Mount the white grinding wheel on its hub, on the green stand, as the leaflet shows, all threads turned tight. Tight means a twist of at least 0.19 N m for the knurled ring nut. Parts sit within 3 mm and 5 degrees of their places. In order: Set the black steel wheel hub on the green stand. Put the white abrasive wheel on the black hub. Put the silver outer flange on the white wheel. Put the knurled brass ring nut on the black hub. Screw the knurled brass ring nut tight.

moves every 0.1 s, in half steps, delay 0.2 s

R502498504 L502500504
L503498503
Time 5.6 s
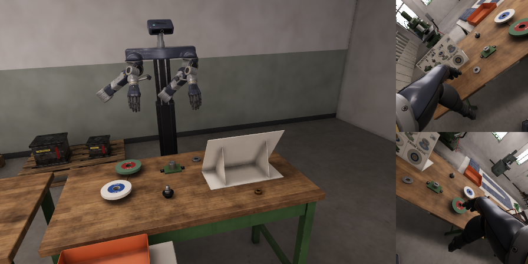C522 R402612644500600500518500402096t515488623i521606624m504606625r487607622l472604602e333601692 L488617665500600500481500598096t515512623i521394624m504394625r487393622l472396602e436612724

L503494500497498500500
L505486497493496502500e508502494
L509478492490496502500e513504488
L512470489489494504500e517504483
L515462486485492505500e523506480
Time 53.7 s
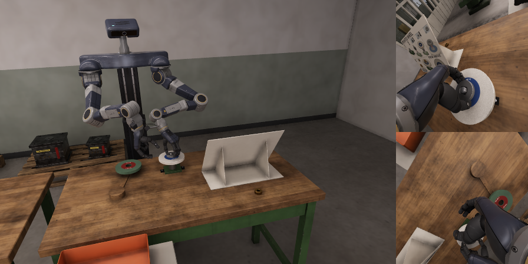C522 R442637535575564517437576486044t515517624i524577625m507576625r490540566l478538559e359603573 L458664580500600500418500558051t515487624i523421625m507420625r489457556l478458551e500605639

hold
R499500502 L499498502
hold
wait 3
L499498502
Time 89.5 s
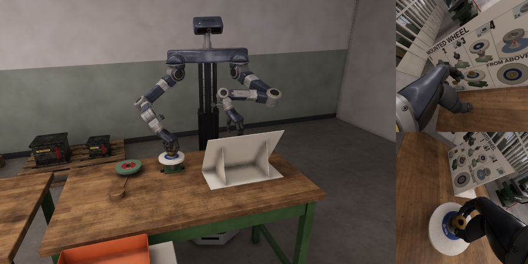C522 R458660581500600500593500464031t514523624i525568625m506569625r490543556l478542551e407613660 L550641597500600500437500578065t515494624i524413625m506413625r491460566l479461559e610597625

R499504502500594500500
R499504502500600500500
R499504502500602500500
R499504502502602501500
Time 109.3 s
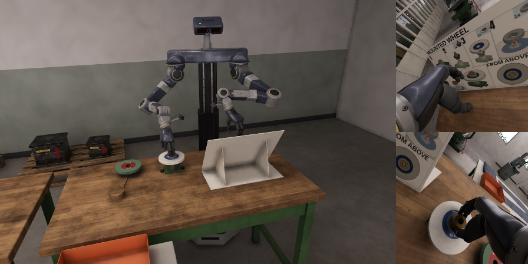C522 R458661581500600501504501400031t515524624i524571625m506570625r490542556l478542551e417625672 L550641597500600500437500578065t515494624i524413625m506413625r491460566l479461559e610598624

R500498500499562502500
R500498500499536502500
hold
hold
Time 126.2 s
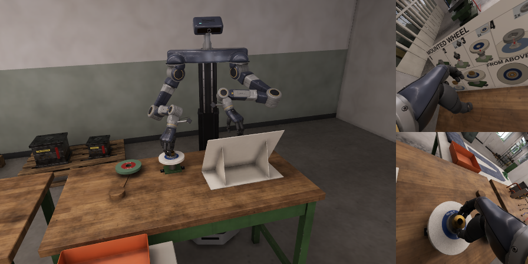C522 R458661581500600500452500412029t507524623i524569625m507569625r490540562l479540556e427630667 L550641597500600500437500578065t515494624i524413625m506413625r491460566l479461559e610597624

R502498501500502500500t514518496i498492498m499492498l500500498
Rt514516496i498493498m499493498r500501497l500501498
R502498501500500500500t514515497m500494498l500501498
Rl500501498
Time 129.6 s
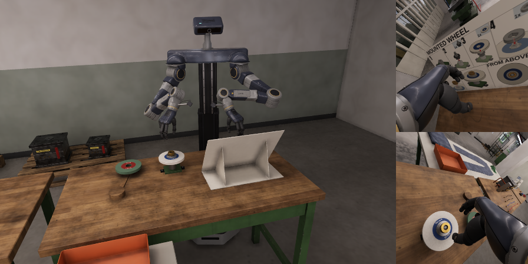C522 R458635581500600500447500415059t515510624i524584625m506584625r490540566l479540559e423622651 L550641597500600500437500578065t515494624i524413625m506413625r491460566l479461559e610598624

R500530503500478500500m500495500
R500538503500472500500t500504500m500499500r500500499
R499544504500468500500t500510499i499496500m500496499r500500497l500500498e491512550
R500546503500466500500t500502500i500498500m500499500r500500499l500499500e491508550
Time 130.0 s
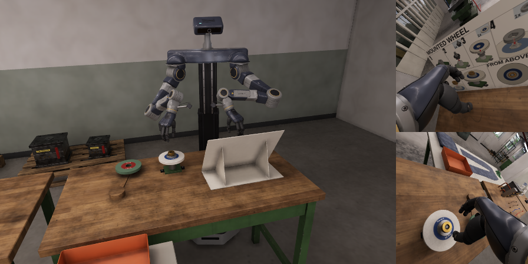C522 R458641581500600501461500408049t515515624i524579625m506579625r490540566l479540559e422625658 L550641597500600500437500578065t515494624i524413625m506413625r491460566l479461559e610598625

R500544503498468499500t500497500i500500501r500500501e496508547
R500544503498472499500i500502500e497508543
R500544503500480500500e499508531
R500542503500486500500t500500501i500498499e503506524
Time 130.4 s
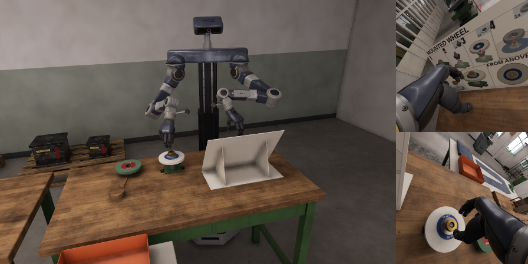C522 R458651581500600500484500401047t515516624i524578626m506578625r490540566l479539559e421627668 L550641597500600500437500578065t515494624i524413625m506413625r491460566l479461559e610597625

R500538503t500503500i500498500m500499500e506506521
R500534503t500512499i500494500m500495500r500500498l500501499e507506517
R500522503t500505499i500499500m500498500r500500499l500501500e505506510
R500508503t500511498i500495499m500494499r500500498l500501498
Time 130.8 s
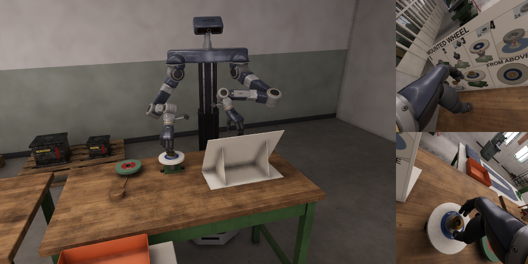C522 R458660581500600500490500401042t515519624i523576625m506576625r490540566l479539559e422628673 L550641597500600500437500578065t515494624i524413625m506413625r491460566l479461559e610597625

Rt500496500i500501500m500501500r500500501l500500501
Rt500496501m500500501
Rt500496501i500497501m500497501
hold
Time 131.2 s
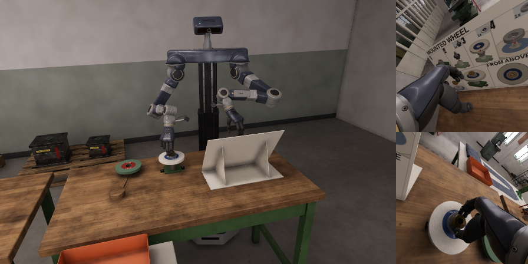C522 R458661581500600500490500401039t515520624i523574625m506574625r490540565l478539559e422629674 L550641597500600500437500578065t515494624i524413625m506413625r491460566l479461559e610597625

Ri500495500m500495500
Rt500501500i500499500
Rt501512498i499494499m500495498r500500499l501500499
Rt502523495i499489497m500490496r500500497l501500497
Rt502528492i499485496m500487495
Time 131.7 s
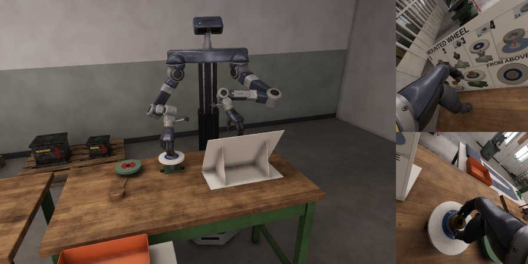C522 R458661581500600500490500401036t515519624i524571626m506570626r490540566l478539560e422629674 L550641597500600500437500578065t515494624i524413625m506413625r491460566l479461559e610597625

Rr500500497
R500498503500508500500t502527492i498484496m500485495r500500497l501500498
R500498503500524500500l501501498
R500498503499534502500t503527492r500500497l501501498
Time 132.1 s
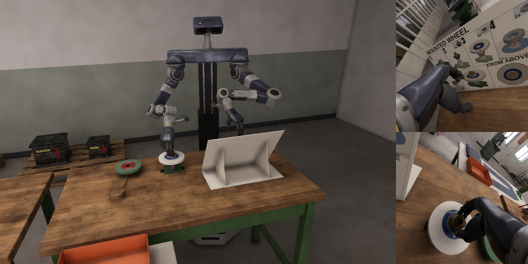C522 R458661581500600500489500401031t515524624i525570625m506569625r490540563l479539557e423629673 L550641597500600500437500578065t515494624i524413625m506413625r491460566l479461559e610597625

R500500503499538502500t505526492i497486496m499486495r500500497l500500498
R497500503500538500500t507525493i497487497l500500498
R497498503500538500500t509522494i498489497m498487495r500501497l500500498
R499498504500528500500t511521495i498490497m499488496l500501498
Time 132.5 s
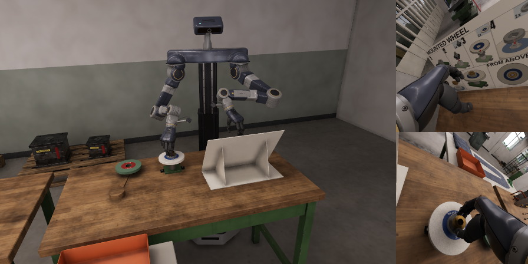C522 R458661581500600500465500406030t510524624i525568625m507570625r490540559l479540554e430632671 L550641597500600500437500578065t515494624i524413625m506413625r491460566l479461559e610597625

Rt512519495m499489496
Rt512518495r500501499l500501499
R500498503t512518496i497490498m499490497l500501499
Rt512518495r499501499
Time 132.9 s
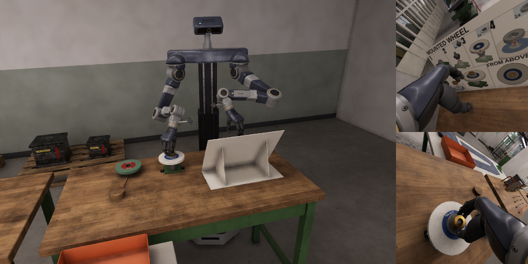C522 R458661581500600500451500413030t510524624i525569625m506569625r490541557l479541552e432633669 L550641597500600500437500578065t515494624i524413625m506413625r491460566l479461559e610597625

Rt513521495i497488497m500489496r499501499
hold
hold
hold
Rt512526492i497485496m499488496r500501500
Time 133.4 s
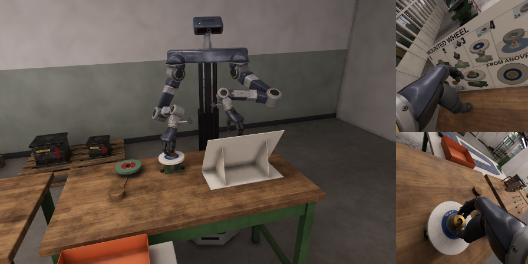C522 R457661581500600500451500413030t512523624i525569626m506568625r490542556l478542551e432633669 L550641597500600500437500578065t515494624i524413625m506413625r491460566l479461559e610597625

Rt512528491i497484495m499488495
R504500501500510500500
R504498501500524500500
R504498501500532500500
R504498501498534499500t513529490i497484495m500489496e508496470
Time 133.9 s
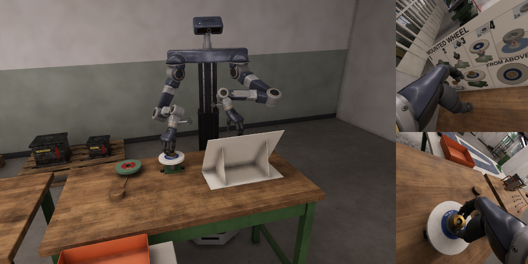C522 R457661581500600501447500415029t513524624i524569625m505567624r490543556l478542551e433633667 L550641597500600500437500578065t515494624i524413625m506413625r491460566l479461559e610597625

R504498501497526500500
R504498501499512502500
Rt515529490
hold
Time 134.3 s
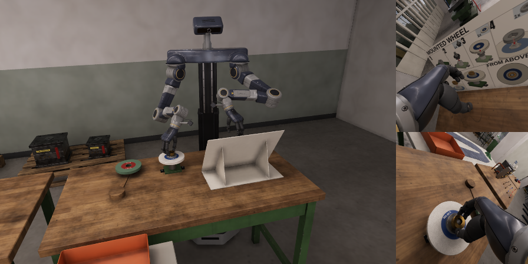C522 R457661581500600500432500427029t512524624i524569625m505567625r490543556l478542551e434633664 L550641597500600500437500578065t515494624i524413625m506413625r491460566l479461559e610597625

hold
R502498501500500500500t516528490
hold
hold
hold
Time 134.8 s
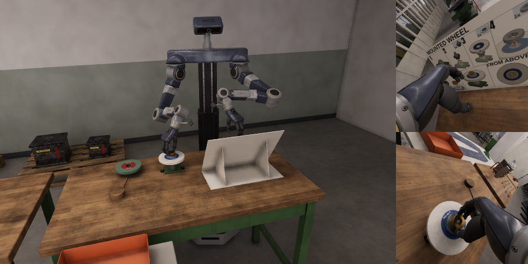C522 R457661581499600501432500426029t512524624i525569625m505567625r490543556l478542551e434633664 L550641597500600500437500578065t515494624i524413625m506413625r491460566l479461559e610597625

Rt512523493i497486496m500491497
Rt505509498i499495499m500497499
Rt500499500i500501500m500501500
Rt500498500i500502500m500502500
Rt501497500i500503500m500503500
Rt501497500i500504500m500504500
R500500503t502490500i500510500m500512500r500500503l500499501
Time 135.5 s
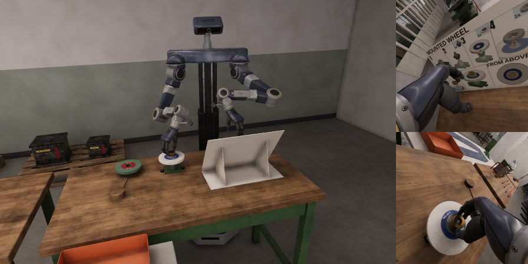C522 R457661581500600500432500427034t512521624i525571626m505569625r490543556l478542551e434633663 L550641597500600500437500578065t515494624i524413625m506413625r491460566l479461559e610597625

Rt502491500i499509500r500499504l501498505
Rt502494500i499506500m501508500r500496505l500499504
Rr500498505l500499503
Rr500500504l501498503
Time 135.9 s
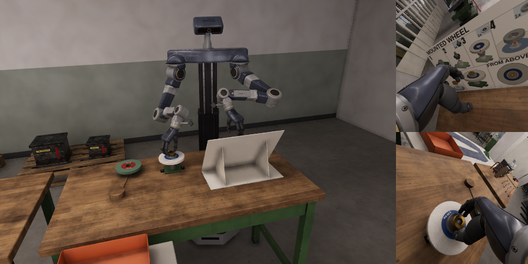C522 R457661581500600500432500427053t514513624i524581626m505580625r490542559l478540554e434633663 L550641597500600500437500578065t515494624i524413625m506413625r491460566l479461559e610597625

Rr500501504l501498503
R500496503r500500502
R502480501500502500500r500500502l500500502
R503458500r500499501
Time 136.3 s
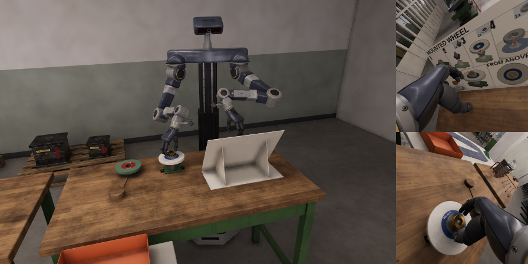C522 R457661581500600500432500427054t515512624i524581626m506581625r490541564l479538558e434633663 L550641597500600500437500578065t515494624i524413625m506413625r491460566l479461559e610597625

R502434501l500501501
R499418502
R500414503e481470446
R500416503e482466444
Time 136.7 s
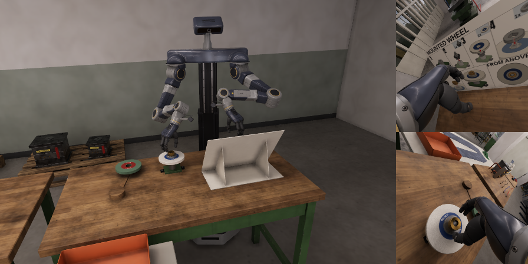C522 R458650581500600500431500428054t515512624i524581626m506581625r490540566l478539559e432630656 L550641597500600500437500578065t515494624i524413625m506413625r491460566l479461559e610597625

R500432503e490470454
R502452501e495478466
R502474501e497488482
Re498496493
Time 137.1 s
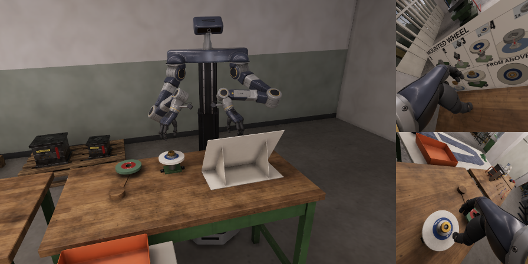C522 R458634581500600500431500427054t515512624i524581626m506581625r490540566l478539559e429624647 L550641597500600500437500578065t515494624i524413625m506413625r491460566l479461559e610597625

hold
hold
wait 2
R499500502
hold
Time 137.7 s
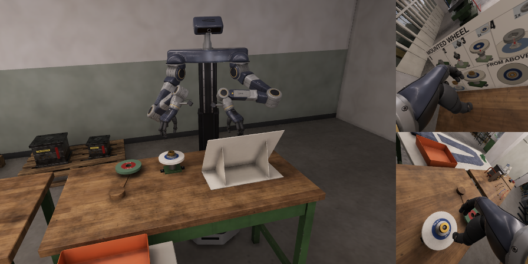C522 R458632581499600501431500427054t515512624i524581626m506581625r490540566l478539559e429623646 L550641597500600500437500578065t515494624i524413625m506413625r491460566l479461559e610597625

hold
R500500503498500499500
hold
hold
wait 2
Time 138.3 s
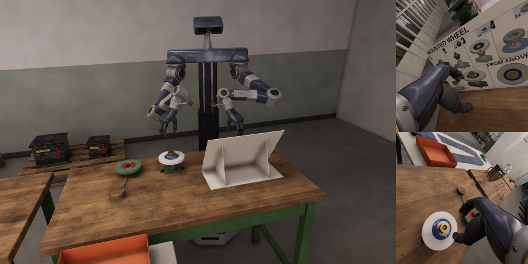C522 R458632581500600500431500428054t515512624i524581626m506581625r490540566l478539559e429623646 L550641597500600500437500578065t515494624i524413625m506413625r491460566l479461559e610597625

hold
hold
hold
hold
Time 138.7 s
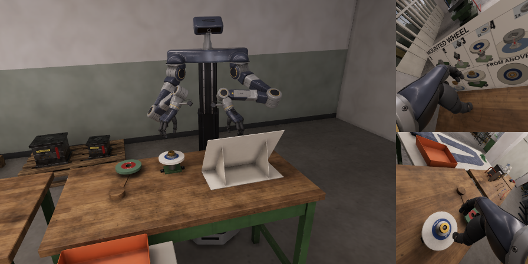C522 R458632581500600500431500427054t515512624i524581626m506581625r490540566l478539559e429623646 L550641597500600500437500578065t515494624i524413625m506413625r491460566l479461559e610597625

hold
hold
hold
hold
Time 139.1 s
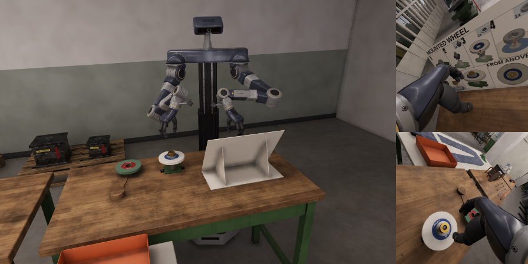C522 R458632581500600500431500427054t515512624i524581626m506581625r490540566l478539559e429623646 L550641597500600500437500578065t515494624i524413625m506413625r491460566l479461559e610597625

done
